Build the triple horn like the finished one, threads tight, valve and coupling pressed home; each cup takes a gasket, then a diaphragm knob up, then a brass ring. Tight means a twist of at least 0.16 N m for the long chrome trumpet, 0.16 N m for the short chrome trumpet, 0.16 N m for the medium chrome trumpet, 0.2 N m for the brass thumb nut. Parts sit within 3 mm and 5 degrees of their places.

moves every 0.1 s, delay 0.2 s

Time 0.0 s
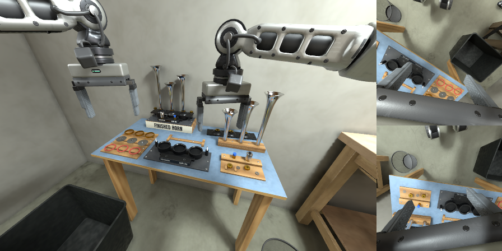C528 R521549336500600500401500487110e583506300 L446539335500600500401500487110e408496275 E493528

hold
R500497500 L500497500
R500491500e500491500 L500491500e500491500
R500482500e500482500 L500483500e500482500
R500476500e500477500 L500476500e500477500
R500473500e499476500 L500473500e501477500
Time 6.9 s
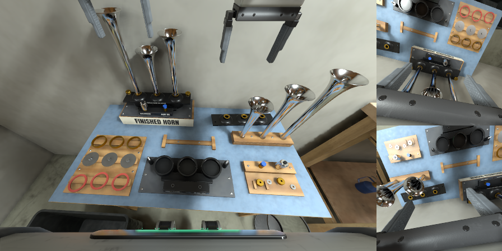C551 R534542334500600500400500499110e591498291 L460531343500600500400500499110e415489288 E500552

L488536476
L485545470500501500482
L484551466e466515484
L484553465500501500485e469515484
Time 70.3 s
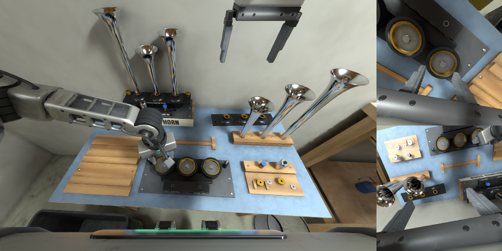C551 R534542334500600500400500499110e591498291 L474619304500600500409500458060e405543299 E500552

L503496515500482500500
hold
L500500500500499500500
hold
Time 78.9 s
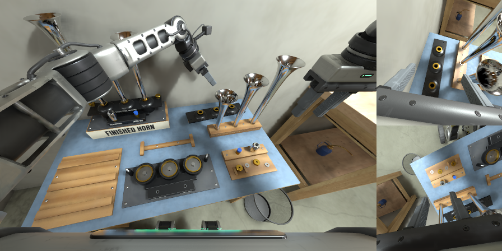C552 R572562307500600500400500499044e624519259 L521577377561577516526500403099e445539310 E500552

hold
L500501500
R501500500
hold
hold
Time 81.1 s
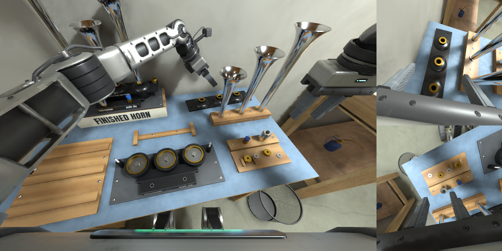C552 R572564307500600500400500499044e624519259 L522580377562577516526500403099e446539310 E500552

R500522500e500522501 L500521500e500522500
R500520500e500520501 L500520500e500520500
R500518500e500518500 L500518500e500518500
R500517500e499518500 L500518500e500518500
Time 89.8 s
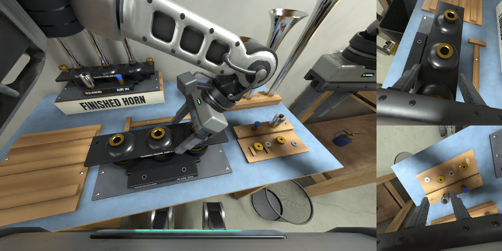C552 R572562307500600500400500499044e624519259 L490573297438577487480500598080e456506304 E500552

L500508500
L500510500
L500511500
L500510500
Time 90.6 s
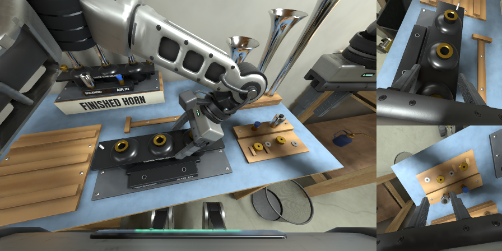C552 R572562307500600500400500499044e624519259 L489581297437577488480500598080e457511305 E500552

hold
L499501500501500500519
hold
hold
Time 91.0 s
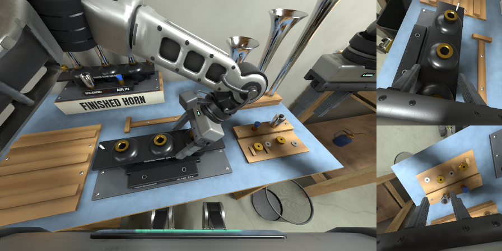C552 R572562307500600500400500499044e624519259 L490581297437577488480500598080e457511305 E500552

L500500500
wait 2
R500499500 L500498500
R500495500e500493500 L500494500e501492499
R500488500e500486500 L500488500e501486499
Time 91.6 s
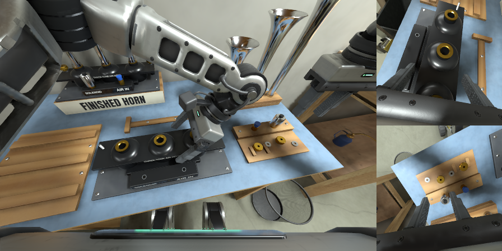C552 R572562307500600500400500499044e624519259 L489581297437577488480499598099e457511305 E500552

R500482500e500481501 L500482500e501481500
R500477500e500478501 L500477500e500478500
R500473500e499475501 L500473500e499475499
R500474500e499477501 L500474500e499476499
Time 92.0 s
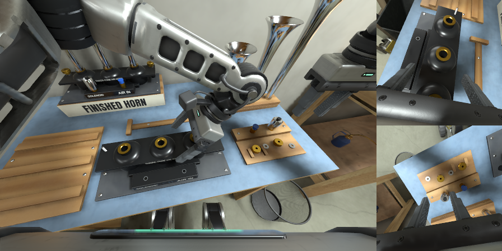C552 R572562307500600500400500499044e624519259 L489581297437577488480499598099e458511305 E500552

R500477500e500479501 L500477500e500478500
R500479500e500478500 L500479500e500479500
R500479500e500478500 L500479500e500479500
R500478500e500479501 L500479500e500479500
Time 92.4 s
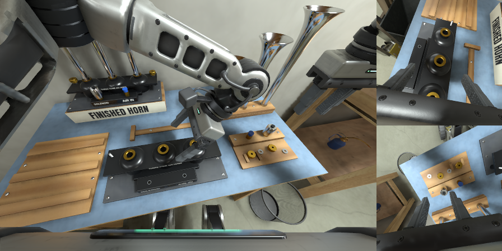C552 R572560307500600500400500499044e624519259 L489579297437577488480499598099e457510305 E500552

R500478500e500478501 L500478500e500478500
R500478500e500477500 L500478500e500478500
R500478500e500478500 L500478500e500478500
R500478500e500478500 L500478500e500478500
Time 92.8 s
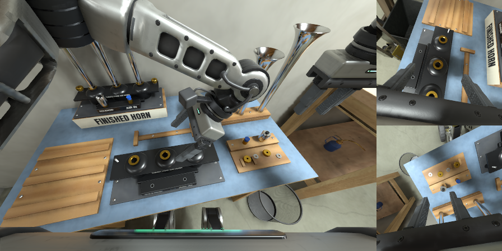C552 R572560307500600500400500499044e624519259 L489579297437577488480499598099e457510305 E500552

R500479500e500478500 L500479500e500478500
R500479500e500478500 L500479500e500478500
R500479500e500478500 L500479500e500478500
R500481500e500479500 L500481500e501479500
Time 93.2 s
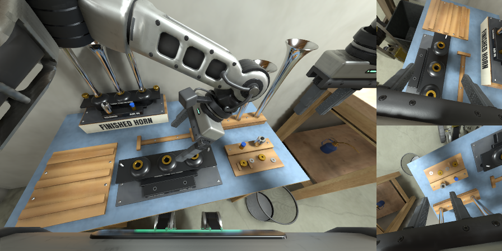C552 R572560307500600500400500499044e624519259 L489579297437577488480499598099e457510305 E500552

R500485500e500481500 L500485500e502483501
R500492500e500488500 L500491500e501490501
L500497500e500496500
hold
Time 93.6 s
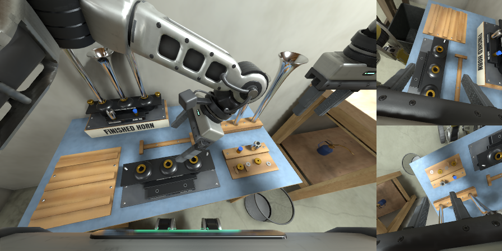C552 R572561307500600500400500499044e624519259 L489581297437577488480499598099e458510305 E500552

hold
hold
hold
B500500504
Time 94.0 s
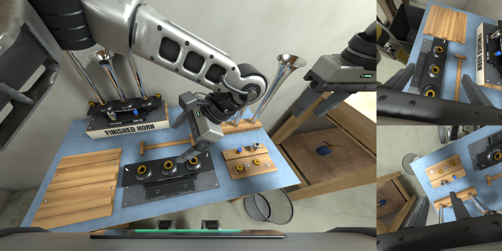C552 R572562307500600500400500499044e624519259 L489581297437577488480499598099e458511305 E500552

B500500517
B500500534
B500500550
L499500500 B500500559
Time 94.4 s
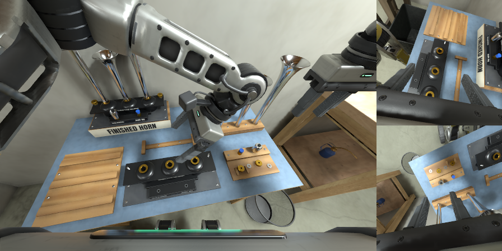C551 R572562307500600501400500499044e624519257 L489581297437577488480499598099e458511306 E500552

R499500500 L499500500 B500500558
B500500549
B500500534
B500500516
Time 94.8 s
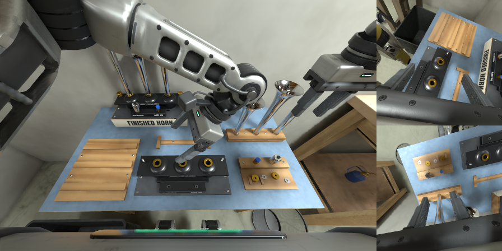C552 R571562307500600500400500499044e625519257 L489581297437577488480499598099e459511306 E500552

R502499499 L502500500
hold
hold
L499499500
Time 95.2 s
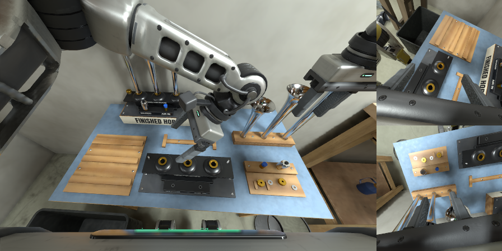C552 R572562307500600500400500499044e624519259 L490581297437577488480499598099e457511305 E500552

hold
hold
hold
R504512498 L489503499503497498500
R509526496500501500500 L476507498506493495500
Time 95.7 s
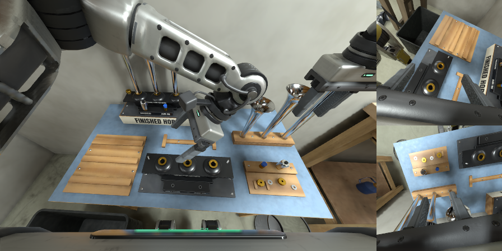C552 R572562307500600500400500499044e624519259 L489581297437577488480499598099e458511305 E500552

R515542493 L461511496509489492500
R519553491500502500500 L451513495512486490500e440488497
R521559489 L445515494513483489500e433488490
R522560489500502500500 L444515494512482489500
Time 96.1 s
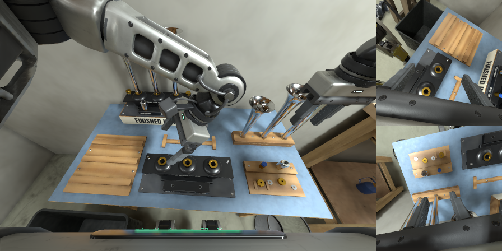C552 R575572306500600500400500500044e626524255 L480583297443582489471493596099e446509306 E500552

R522560490 L443515494511482488500
R521557491500502500500 L443514494510482488500
R516545492 L444514493509481489500
R511531494 L447513494508481489500e425517442
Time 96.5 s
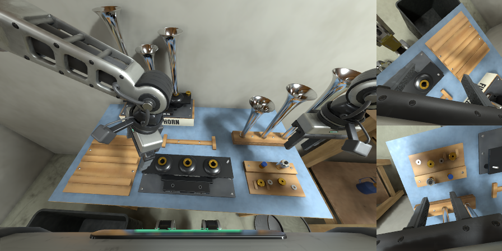C552 R585597301500600500400500503044e628533245 L456590294460591493446483583099e415506299 E500552

R506517497 L450512495507483489500e435520433
R503506499 L453511495505484490500e445527427
L456511495504484491500e455539423
L458511496504485491500e467552420
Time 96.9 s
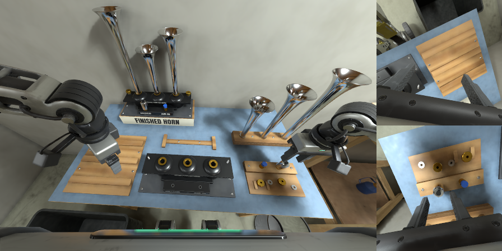C552 R590612299500600500400500504044e629535242 L434596291478597496424485563099e383513275 E500552

L459510496503486491500e481559423
L462509496502487492500e494550434
L467508496502489494500e503533451
L475506497501492497500
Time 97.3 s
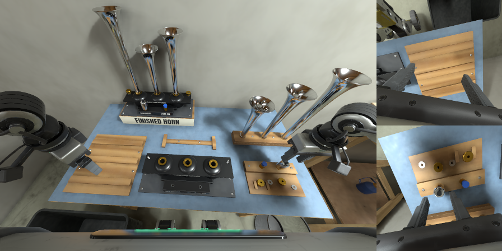C552 R590612299500600500400500504044e629535242 L417600289493600499410495544099e369533241 E500552

L488502499500496499500
hold
hold
hold
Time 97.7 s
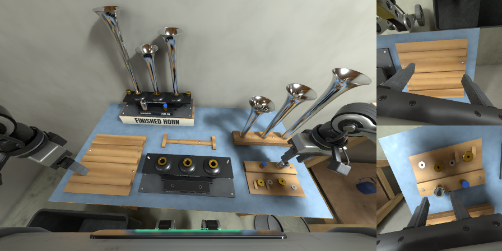C551 R590612299500600500400500504044e629535242 L407603288500600500406500533099e370542226 E500552

R500509500
R500518500500501499500
R500521500
R500518500500500500500
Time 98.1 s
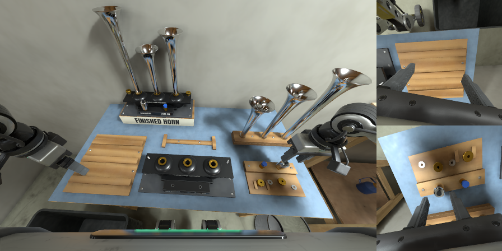C551 R590613299500600500400500504044e629535243 L407602288500600500406500533099e370542227 E500552

R500516500
R500516500
R500515500
R500514500
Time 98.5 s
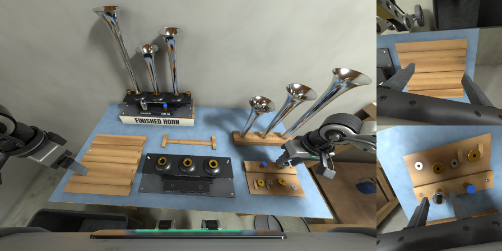C552 R590622299500600500400500504044e628535247 L407602288500600500406500533099e370542227 E500552

R500508500
R500503500
hold
hold
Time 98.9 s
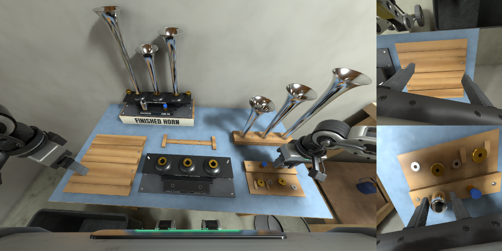C552 R590627299500600500400500504044e628535250 L407602288500600500406500533099e370542226 E500552

R500500500500500500460
R500500500500500500460
R500500500500500500461
hold
R500494500
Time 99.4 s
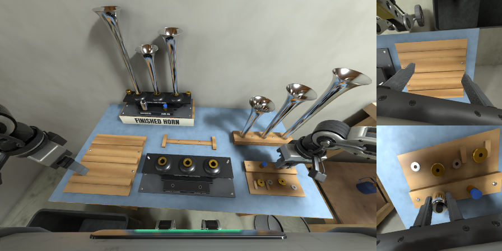C552 R590627299500600500400500504028e628535249 L407602288500600500406500533099e370542226 E500552

R500483500
R495469500
R487457498
R472459496
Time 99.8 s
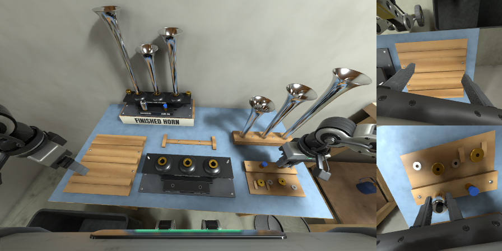C552 R590622299500600500400500504028e628535248 L407602288500600500406500533099e370542226 E500552

R456473493
R444485491
R440491490
R440493490
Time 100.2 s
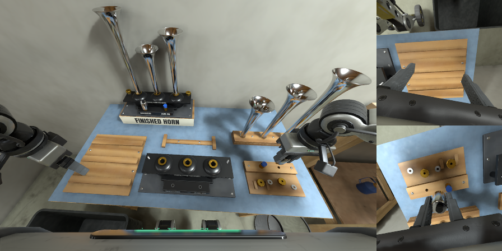C552 R576608297501600500400501504028e628534248 L407602288500600500406500533099e370542227 E500552

R440495490
R439495490e463496565
R439496490e454498564
R439497490e445500560
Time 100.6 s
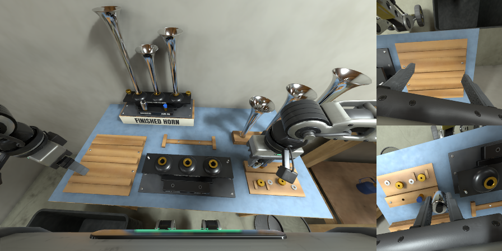C552 R551605292501600500400501504028e620532272 L407602288500600500406500533099e370542227 E500552

R439499490e440505553
R439501490e435507545
R440503491e432508536
R440506491
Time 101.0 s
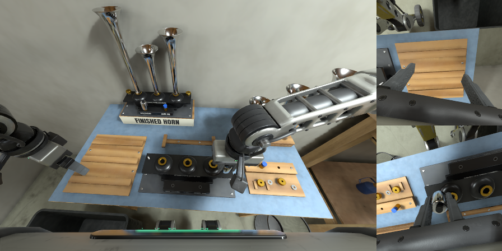C552 R525605288501600500400501504028e597532297 L407603288500600500406500533099e370542227 E500552

R440509491
R441513491
R444516492
R456519494
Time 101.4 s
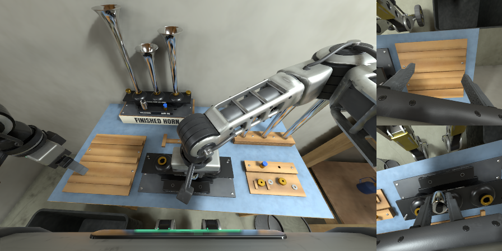C552 R500607283501600500400501504028e568536310 L407602288500600500406500533099e370542226 E500552

R475523497
R490519500 L500500500
R498510500
hold
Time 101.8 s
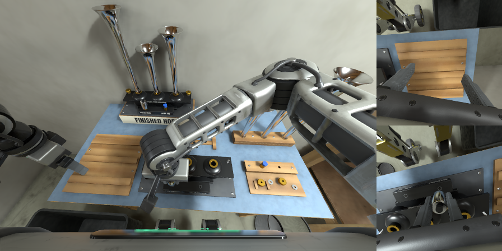C552 R484615281501600500400501504028e548543310 L407602288500600500406500533099e370542226 E500552

hold
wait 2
R500505501
R501510500
R501511500
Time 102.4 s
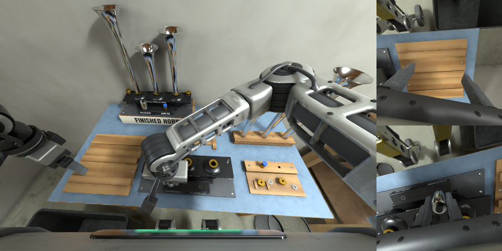C552 R484617281500600500400500504028e548545310 L407602288500600500406500533099e370542226 E500552

R500509500
R500508500
R500508500
hold
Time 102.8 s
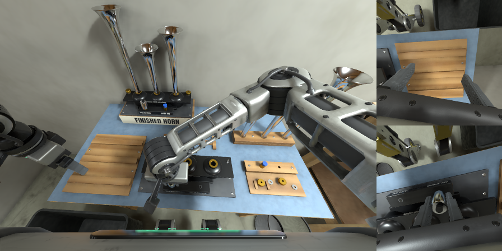C552 R484621281500600500400500504028e548547309 L407602288500600500406500533099e370542226 E500552

hold
R500503501
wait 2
R500507501
R500511501
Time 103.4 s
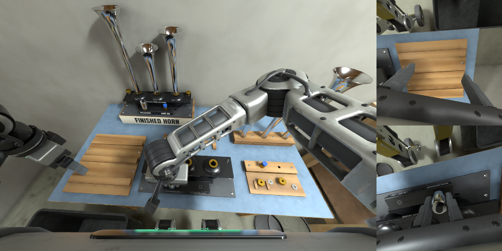C551 R484622281500600500400500504028e547548309 L407602288500600500406500533099e370542227 E500552

R500515501
R500518501
hold
R500514501
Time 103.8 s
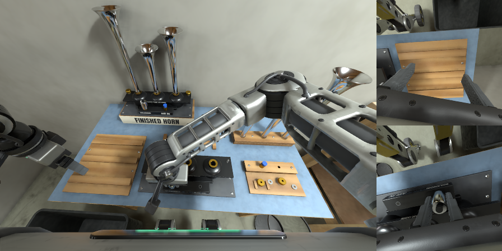C551 R484624281500600500400500504028e547549309 L407602288500600500406500533099e369542227 E500552

hold
hold
R500506501
R500500501
R500499501
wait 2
